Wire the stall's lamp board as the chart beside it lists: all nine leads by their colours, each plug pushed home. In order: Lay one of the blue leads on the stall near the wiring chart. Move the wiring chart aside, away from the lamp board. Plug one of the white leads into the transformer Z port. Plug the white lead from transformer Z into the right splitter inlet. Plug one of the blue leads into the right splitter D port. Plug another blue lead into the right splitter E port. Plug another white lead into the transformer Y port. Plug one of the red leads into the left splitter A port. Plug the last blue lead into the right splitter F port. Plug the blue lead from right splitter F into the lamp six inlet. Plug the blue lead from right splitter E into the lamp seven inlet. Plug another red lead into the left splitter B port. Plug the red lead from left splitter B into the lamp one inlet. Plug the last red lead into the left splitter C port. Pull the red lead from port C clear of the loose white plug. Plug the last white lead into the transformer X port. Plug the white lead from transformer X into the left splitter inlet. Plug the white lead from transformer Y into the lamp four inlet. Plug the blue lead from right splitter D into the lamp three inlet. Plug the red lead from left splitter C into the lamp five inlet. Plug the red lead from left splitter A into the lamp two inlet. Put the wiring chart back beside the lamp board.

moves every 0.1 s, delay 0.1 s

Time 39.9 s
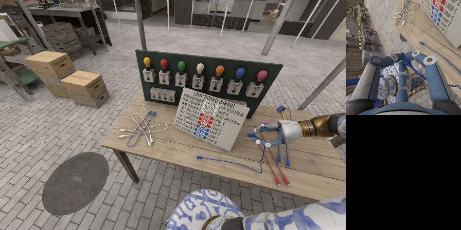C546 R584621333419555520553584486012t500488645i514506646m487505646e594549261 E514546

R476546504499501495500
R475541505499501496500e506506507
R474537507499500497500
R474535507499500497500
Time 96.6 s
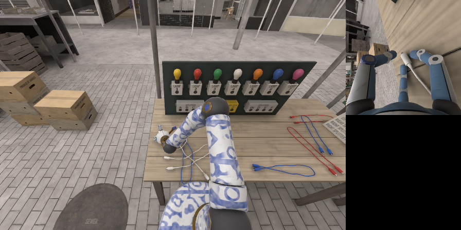C546 R479687390472556578519583448036t500474646i522513647m477514647e539583338 E500546

Rm500499500
hold
R500501500500501500500
R498506500500505500500
R497510500500508500500
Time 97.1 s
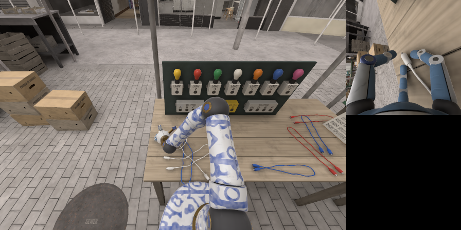C545 R478687391475555579516583447034t500474646i523510646m478511646e538584339 E500546

R497509500499506500500i502504501
R498507501499503500500t500504500i496503501m503501501
Ri495504501
Rt500504500i495504501m503503501
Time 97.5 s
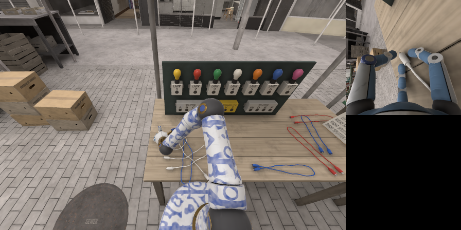C545 R478688391479556580514583446028t500477646i522505645m480506645e535586339 E500546

Rt500504500i495504501m504503501
Rt500504500i495504501
Rt500504500i495504501m504503501
Rt500504500i495504501m504503501
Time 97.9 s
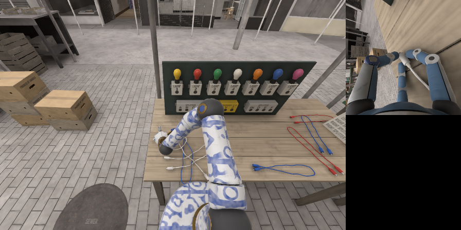C545 R478689391479556580514583446019t500482646i517503645m484504645e535586339 E500546

Rt500504500i495504501
Rt500504500i495503501m504503501
Rt500504500i495503501m504502501
Rt500504500i499505501m500505501
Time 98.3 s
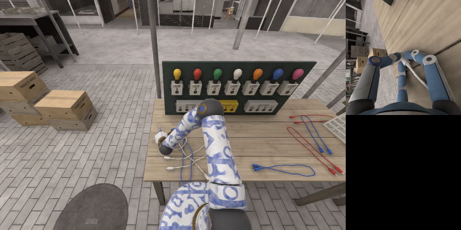C545 R478689391479556580514583446013t500486647i515503646m486503646e535586339 E500546

Rt500502499i495503499m504503499
Rt500503498i493502498m506501498
Ri493501498
R500498500
R500490500
R499479500
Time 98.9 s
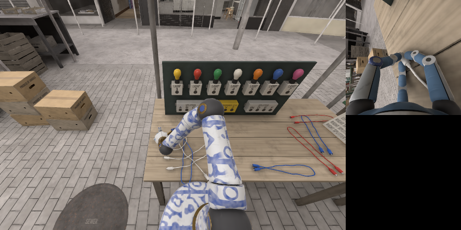C546 R478686390479556580514583446011t500488645i514504646m486505646e536584338 E500546

R499467500
R499461500
R501459501
R500459500e501463476
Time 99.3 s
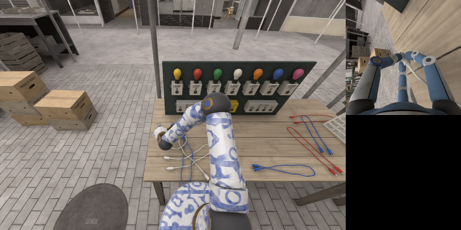C546 R478673391479556580514583446011t500488645i514504646m486505646e538571332 E500546

R500459500
R499467500
R500483501
hold
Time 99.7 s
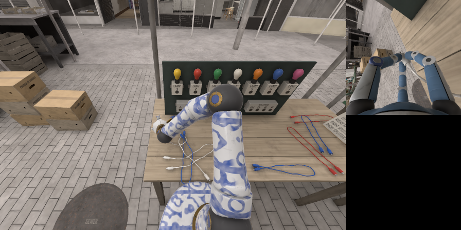C546 R478660391479556580514583446011t500488645i514504646m486505646e538560324 E500546

hold
hold
R514487503501503500500t500503499i491498496m509498496
R529474507501505500500t500504498i490498495m510497495
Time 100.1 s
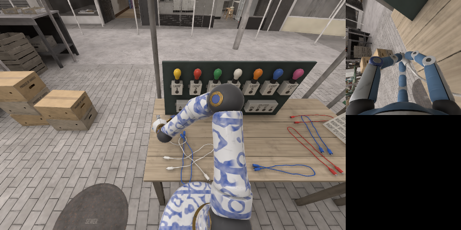C546 R480658391480556581513583446011t500489645i514504646m486505646e539559322 E500546

R536466508501507500500
R535467508500507500500
R534468508500507499500
R535467509501507499500i490498495
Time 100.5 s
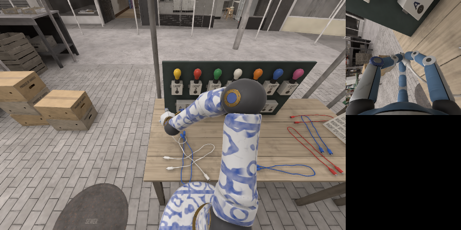C546 R497643395489555583508583445010t500490645i513504646m486505646e544548310 E500546

R536467509501508500500
R535467509500508500500
R535467509500507500500
R534466508501507500500
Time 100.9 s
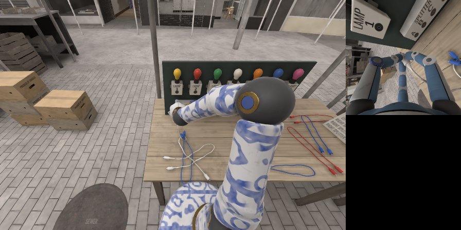C546 R510631398496555584502584445010t500490645i513504646m486505646e545540297 E500546

R526461508501508499500t500502499
R517456507501509499500
R512453506501509500500
R512452507501509500500
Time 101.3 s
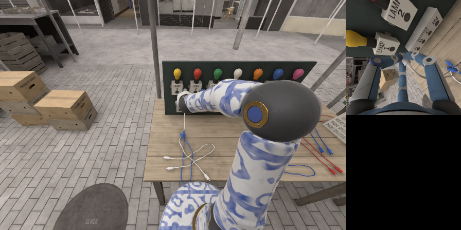C546 R520610401508553584495585447010t500490645i513504646m486505646e540535285 E500546

R512451507501509499500
R512452507501510499500
R513452506501510500500
R512453506501509500500m510498495
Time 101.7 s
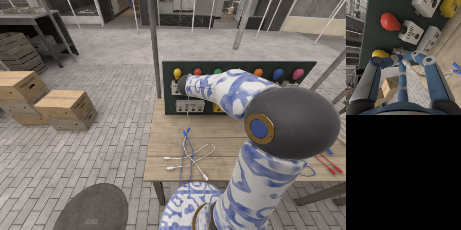C546 R525593403518552583489585449010t500490645i513504646m486505646e538533279 E500546

R508454502501509500500
R503455497500509499500
R499455495500509499500i489498495
R499455495501509500500
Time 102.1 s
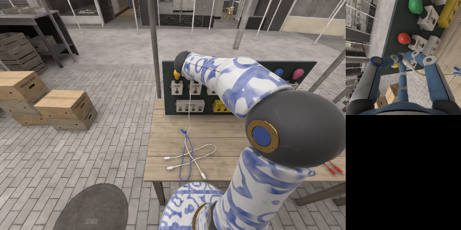C546 R527574403529552581483586451010t500490644i514505646m486506646e537533277 E500546

R500455495501509500500
R500455495501509499500
R499455495501510499500
R499459496501509500500
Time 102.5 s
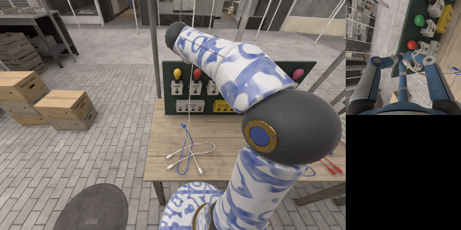C546 R527553400540551576476586455010t500490644i513505646m486506646e536534279 E500546

R500474497501506500500
R501490499
hold
hold
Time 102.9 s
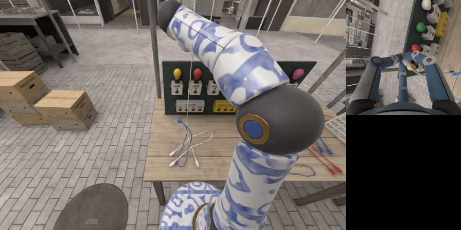C546 R527548399543550575475586456010t500490644i513505646m486506646e536534282 E500546

hold
hold
hold
hold
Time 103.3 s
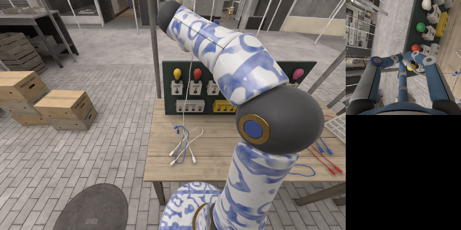C546 R527548399543550575475587457010t500490644i513505646m486506646e536534282 E500546

hold
hold
hold
hold
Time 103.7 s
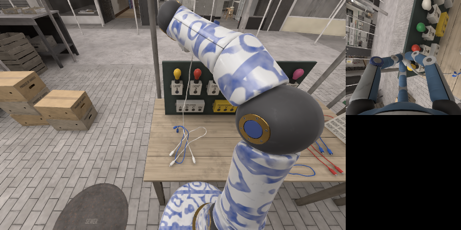C546 R527548399543550575475587457010t500490644i513505646m486506646e536534282 E500546

hold
Rm511497495
hold
hold
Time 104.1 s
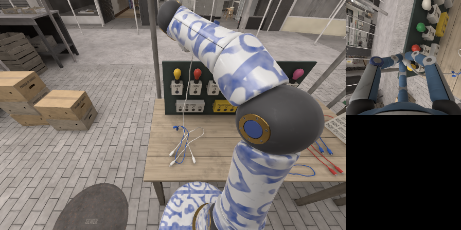C546 R527548399543550575475587457010t500490644i513505646m486506646e536534282 E500546

hold
hold
hold
hold
